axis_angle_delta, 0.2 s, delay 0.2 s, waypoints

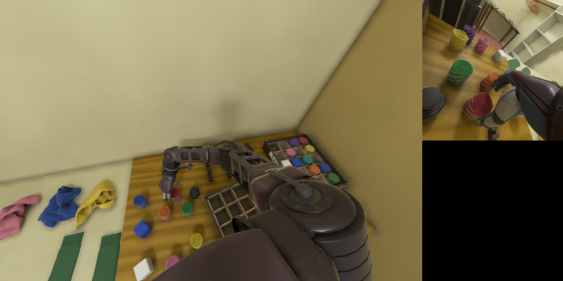R 409 -5 908, 0 0 -100, -63 78 0, 62, tips 13 2 104, 20 77 105, 5 76 105, -8 34 55, -18 33 50. Base. Camera 116 -41 1586, 53 -32 -78, -52 -85 0

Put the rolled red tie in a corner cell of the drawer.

position: 0.0 -0.1 -1.6; rotation: -0.01 -0.32 -0.95 0.6; gripper: 6.2; thumb: 0.0 0.0 0.0; index: 0.0 0.0 0.0; middle: 0.0 0.0 0.0; ring: 0.0 0.0 0.0; little: 0.0 0.0 0.0
base: 0.0 0.0 0.0
